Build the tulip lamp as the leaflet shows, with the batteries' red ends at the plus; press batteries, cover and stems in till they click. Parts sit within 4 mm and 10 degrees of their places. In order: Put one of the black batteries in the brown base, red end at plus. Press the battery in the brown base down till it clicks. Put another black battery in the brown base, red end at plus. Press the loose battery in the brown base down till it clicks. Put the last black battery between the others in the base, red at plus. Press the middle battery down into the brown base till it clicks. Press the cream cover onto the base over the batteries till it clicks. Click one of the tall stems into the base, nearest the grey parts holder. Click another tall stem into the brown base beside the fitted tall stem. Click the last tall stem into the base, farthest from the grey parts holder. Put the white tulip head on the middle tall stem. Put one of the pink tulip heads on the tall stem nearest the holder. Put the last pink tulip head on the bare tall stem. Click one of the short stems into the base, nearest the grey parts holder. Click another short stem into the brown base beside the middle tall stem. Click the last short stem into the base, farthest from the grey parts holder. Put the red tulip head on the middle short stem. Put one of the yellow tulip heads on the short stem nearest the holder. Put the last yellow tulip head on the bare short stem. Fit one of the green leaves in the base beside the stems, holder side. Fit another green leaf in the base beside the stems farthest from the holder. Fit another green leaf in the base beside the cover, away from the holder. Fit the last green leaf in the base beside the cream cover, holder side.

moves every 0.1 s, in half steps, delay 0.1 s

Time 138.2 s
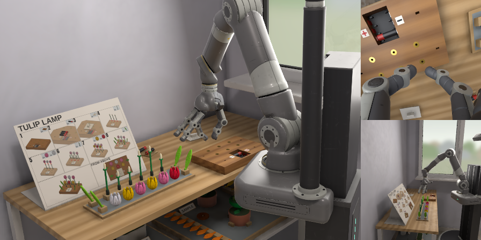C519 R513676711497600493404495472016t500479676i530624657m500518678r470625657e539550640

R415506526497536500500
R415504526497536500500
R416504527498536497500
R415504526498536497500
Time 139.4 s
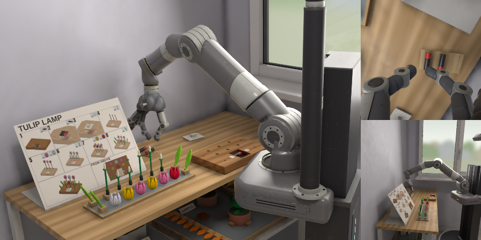C519 R458682727496599488414503551016t500479676i530625657m500519678r470625657e506581654

R495526504501502502500
R502514503
hold
R502500499
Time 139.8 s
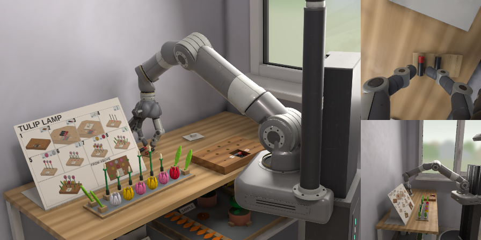C519 R456687728495599489415502553016t500479676i530625657m500519678r470625657e505582655

hold
R500500500
R500512500499500498500
R502524499496498495500
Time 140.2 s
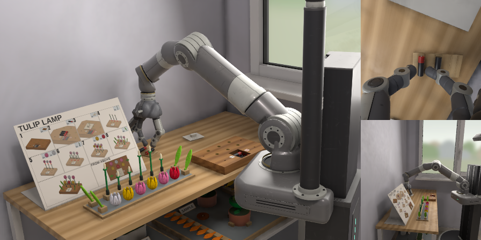C519 R456687728495599489415502553016t500479676i530625657m500519678r470625657e505583655

R502526499
R500522500
R502516499
R500512500
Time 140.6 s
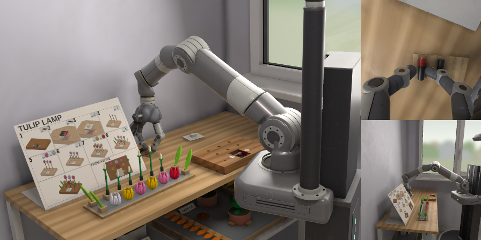C519 R457693727497599487415505552016t500479676i530625657m500519678r470625657e503586657

R500508500
hold
hold
Rt500504500m500498501
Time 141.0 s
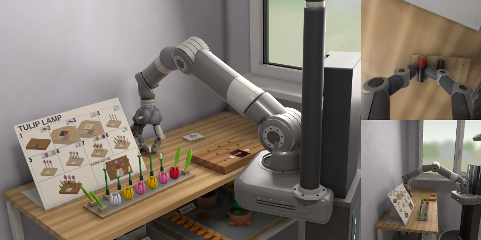C519 R457694727497599488415504552015t500479676i530625657m500518677r470625657e503586657

Rt500505500m500496501
Rt500505500
Rt500505500m500495500
Rt500501499m500498499
Rt500505498i500497502m500492497r500498502
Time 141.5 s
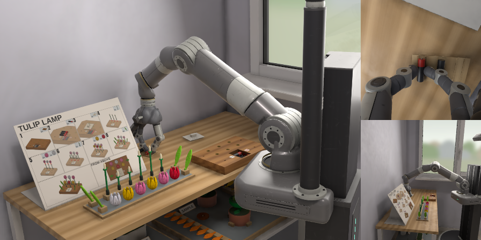C519 R457694728497599488415504552009t500484676i530625657m500516678r470625657e503586657

Rt500504498i500495504r500496504
Rt500505498i500493505m500492497r500495505
Ri500494505r500495504
R500490500i500494504r500496503
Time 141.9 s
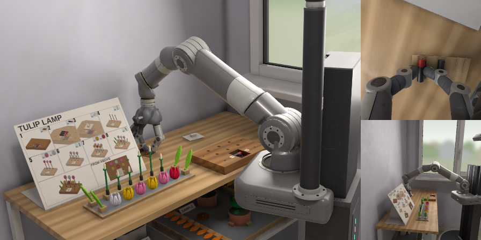C519 R457694727497599488415504552007t500484676i530619661m500515678r470621660e503586657

R502476499499502498500i500495504
R509462496500510500500
R517458493501518502500
R514470495503514500500
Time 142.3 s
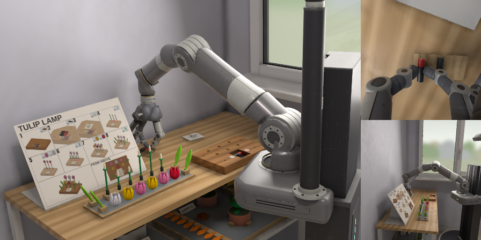C519 R458688727496599488418504557007t500484676i530614666m500515678r470613666e505581654

hold
hold
R500500500
hold
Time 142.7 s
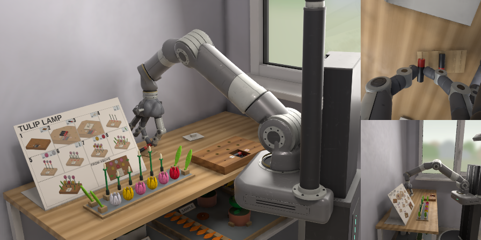C519 R459686726496599489420503560007t500484676i530613666m500515678r470613667e506580653

hold
R515498494500516500500
R532496489503532500500
R537494486506538501500
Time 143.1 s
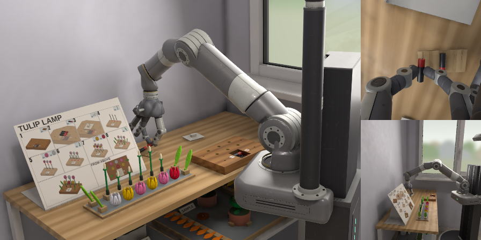C519 R462685726495599490426503567007t500484676i530613666m500515678r470613667e507576651

R534496485506538501500
R533498488506536501500
R536498488506536501500
R537498486504538499500e501478464
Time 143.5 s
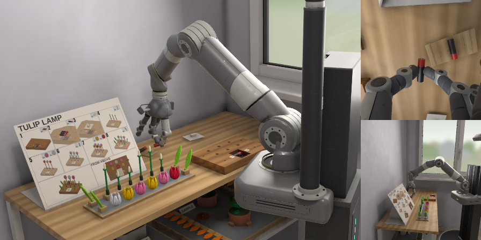C519 R469685723492600496448499586007t500484676i530613666m500515678r470613667e509569644

R535498487504538499500e500480466
R532498486506536501500e503480468
R535496487506536501500
R535496487504536499500
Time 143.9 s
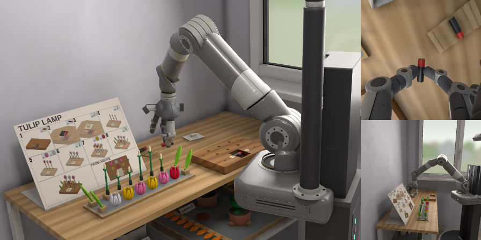C519 R477684720491600503476495597007t500484676i530613666m500515678r470613667e510565636

R534498485504536499500
R535500487504536499500
R535498487504538499500
R533498488504538499500
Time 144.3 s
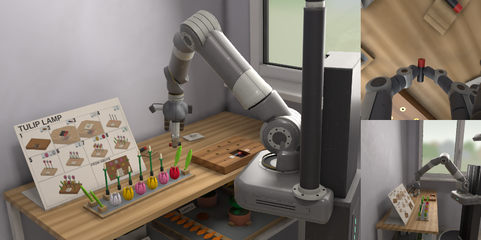C519 R485684717492599509504492600007t500484676i530613666m500515678r470613667e511561630

R532498486504536499500
R532498486504536499500
R534498485504536499500
R535498487503536498500
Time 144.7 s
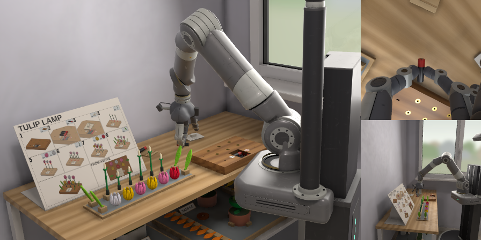C519 R492683715495599513529489595007t500484676i530613666m500515678r470613667e511560625

R533498488503536498500
R533498488503536498500e479508468
R532498486503538498500e476512468
R532498486502538496500
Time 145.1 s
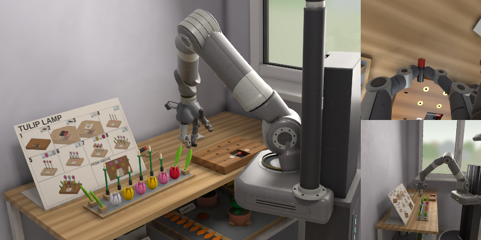C519 R501683712501599517558485580007t500484676i530613666m500515678r470613667e507561617

R533498488502536496500
R533500488502536496500
R533498488504538495500
R533498488502538493500
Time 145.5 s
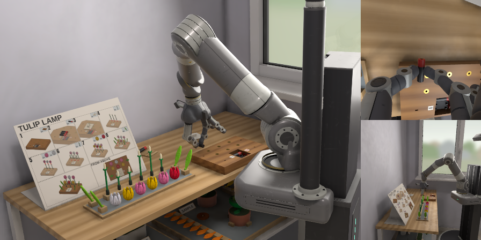C519 R508682709509598518578482560007t500484676i530613666m500515678r470613667e502564611

R533498488501536494500
R533500488501536494500
R533500488501536494500
R532498489501536494500
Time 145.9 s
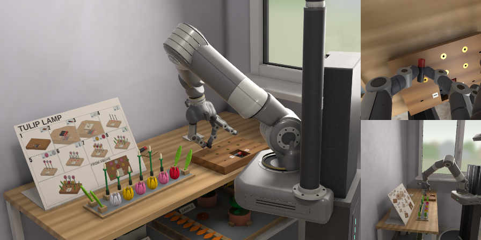C519 R516682706517597515591478534007t500484676i530613666m500515678r470613667e497570608

R532498489499538496500
R533498488498538494500
R534498490500536493500
R534500490501536494500
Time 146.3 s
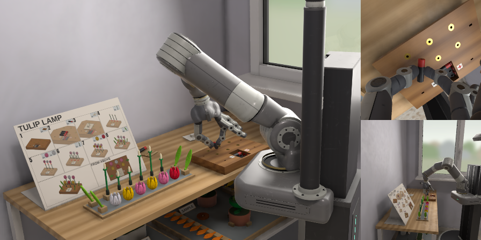C519 R523681704524597510596475510007t500484676i530613666m500515678r470613667e493574608

R534498490499536496500
R534498490498536494500
R534498490498538494500
R533498491499538496500
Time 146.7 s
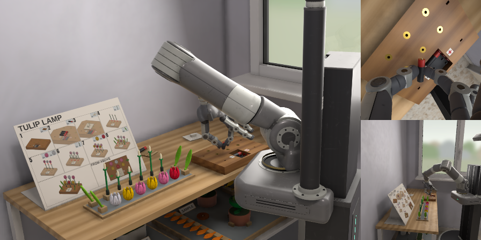C519 R531681701530595501593471479007t500484676i530613666m500515678r470613667e488582611

R534498490501536494500
R534498490500536493500
R532498489499534496500
R521500495499520498500
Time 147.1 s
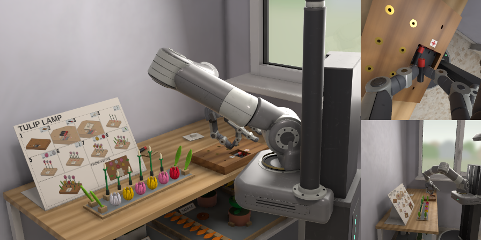C519 R538681699533594493584468456007t500484676i530613666m500515678r470613667e485586614

R506500498499506498500
hold
hold
R516500495500516497500
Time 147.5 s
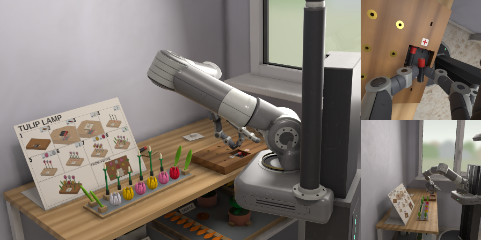C519 R540681698533594490579466449007t500484676i530613666m500515678r470613667e485587616

R530500490499532496500
R531508492499532496500
R525516494500526497500
R514520495500516497500
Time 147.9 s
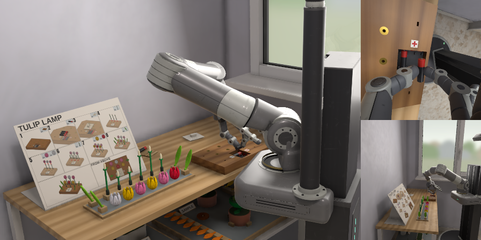C519 R546681696533593484568465435007t500484676i530613666m500515678r470613667e484590620

R506518498
R500510500
hold
hold
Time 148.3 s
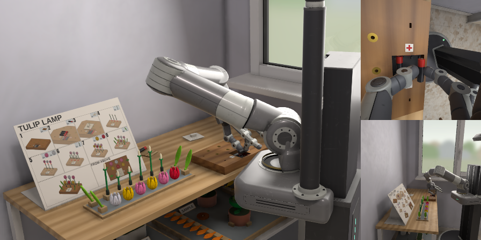C519 R547685696533593482562464431007t500484676i530613666m500515678r470613667e483593623

R497510500506498495500
R496518501510498490500t500505498i500499501m500494498r500504497
R497518500507498492500
R500516500
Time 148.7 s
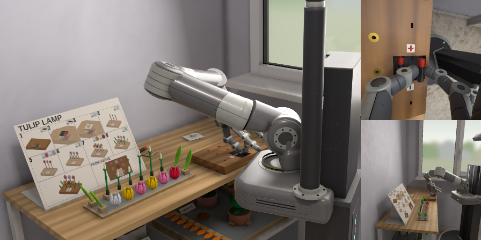C519 R547687696537592486562464430007t500484676i530613666m500515678r470614666e480598619

R501510502
R500506500
R498504497
hold
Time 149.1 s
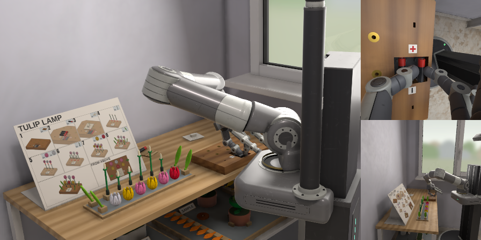C519 R547689696538592487562464430007t500484675i530612667m500515677r470616664e479599619

R499500498495502506500
R503500500489502513500t500504499m500495499
R503502500490500510500t500501500m500498500
Rt500499500m500501500r500501500
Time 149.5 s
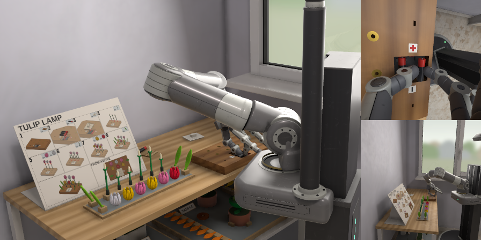C519 R547689696533593482563465431007t500484676i530612667m500514678r470616664e482595624

Rt500498500m500503500
hold
R500500500t500498500r500500501
Rm500504501r500498502
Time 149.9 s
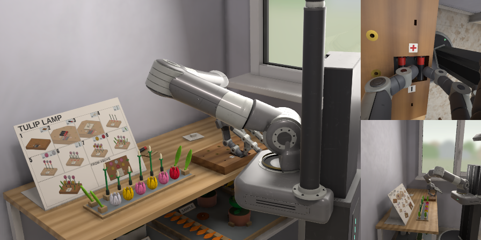C519 R547690696532593481564464432008t500483676i530612667m500514677r470616664e482595625

Rr500499501
Rm500504501
R500492500m500504501r500501499
R502486499502500503500t500504500i500513490m500500501r500509492
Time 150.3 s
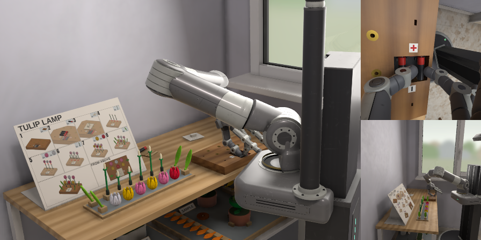C519 R547689696532593481564464432011t500482676i530612667m500516677r470615665e482595624

R503484498509500513500t500505500m500497501
R506486495517500520500
R509486496521502525500t500505500m500495500
R506486495522502526500t500505500m500494500
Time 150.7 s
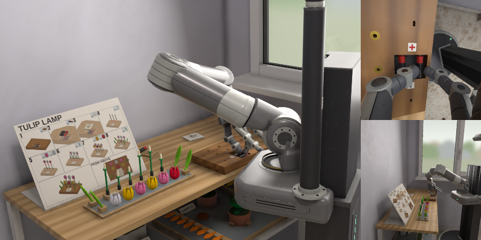C519 R547686695522597490567477429006t500486676i530623658m500515678r470620661e486586621

R508488497521500525500t500505500m500494500
R505490496517498520500m500495500
R503494498508486511500t500503499i500501499m500496498
R500498500502474503500t500504498i500498501m500494497r500502498
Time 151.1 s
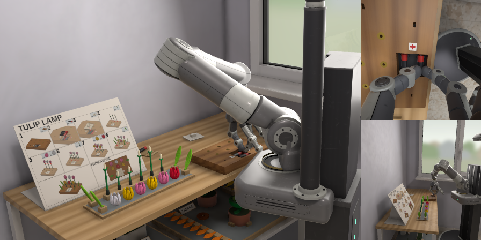C519 R548684695505600503570499428000t500490676i530623658m500510679r470620661e493576618

R500500500499466498500i500496503r500499500
R500500500499464498500t500504499i500496503m500494498r500499501
R500498500499466498500i500499501r500499500
R500498500499470498500r500501499
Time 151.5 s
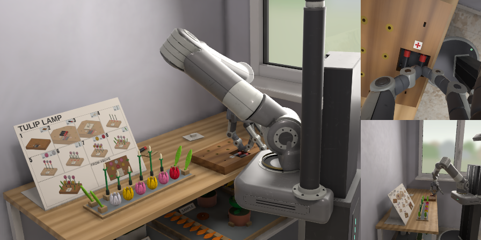C519 R548684695504600504584499446000t500490676i530616665m500510678r470616664e496572618

R500500500499470498500
R500500500499468498500t500503499i500501499m500495498r500495503
R500500500499466498500r500495503
R500500500499466498500r500495503
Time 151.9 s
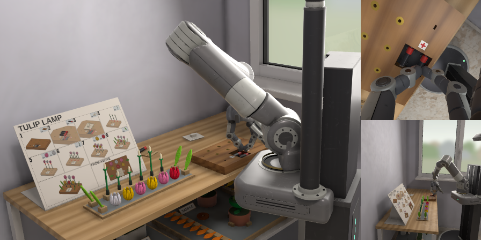C519 R548684695504600504596497472000t500490676i530616664m500510678r470614665e502566618

R500500500499466498500t500502498i500499501r500498502
R500500500499468498500i500498502
R500500500499470498500i500498501r500499501
R500500500499468498500i500501499
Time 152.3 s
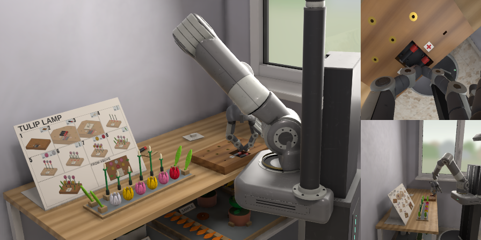C519 R548684695504600504600496497000t500490676i530615665m500510678r470612667e507561618

R500500500499466498500i500501499m500496498
R500500500499466498500i500498501
R500498500499466498500
R500498500497468500500t500502499i500497502
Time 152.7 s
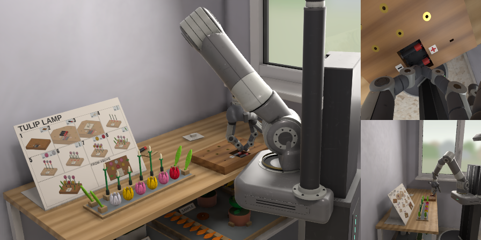C519 R548684695504600504597495524000t500490675i530614666m500510678r470611668e513557619

R500500500497470500500i500497502
R500500500499468498500i500498501
R500500500499466498500
R500500500499466498500
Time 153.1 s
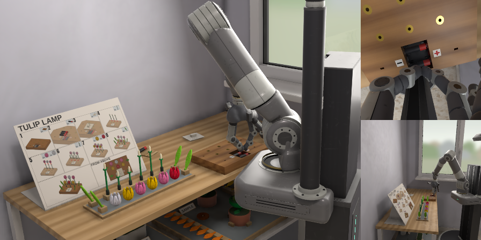C519 R548684695504600504588495548000t500490675i530610668m500509678r470611668e519553620

R500500500499468498500
R500500500500472500500
R500500500500482500500m500497499
Rt500502499
